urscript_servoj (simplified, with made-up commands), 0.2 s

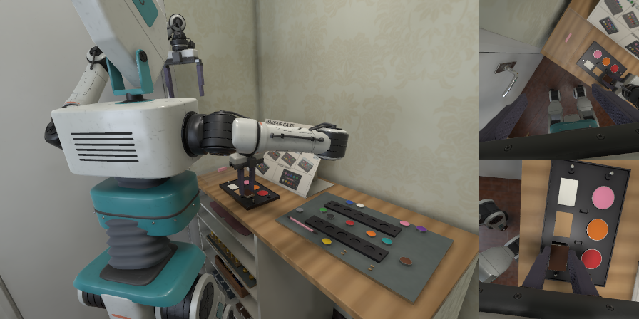R joints 64 64 -72 134 -104 88 23, 342 -222 50, 7 8 -99, 69 -72 0, 35. L joints 135 6 -99 57 -49 111 -125, 439 37 436, 0 0 -100, 0 -100 0, 128. Torso joints 351. Base. Camera -470 -430 480, 91 26 -33, 25 -97 -7
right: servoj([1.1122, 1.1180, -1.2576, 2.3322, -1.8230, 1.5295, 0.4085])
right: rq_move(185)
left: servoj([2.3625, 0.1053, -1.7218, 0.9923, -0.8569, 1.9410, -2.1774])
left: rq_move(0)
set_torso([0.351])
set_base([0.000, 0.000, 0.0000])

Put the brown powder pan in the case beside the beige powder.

right: servoj([1.0923, 1.1144, -1.2696, 2.3231, -1.8511, 1.5131, 0.4131])
right: rq_move(203)
set_base([0.000, 0.000, 0.0001])
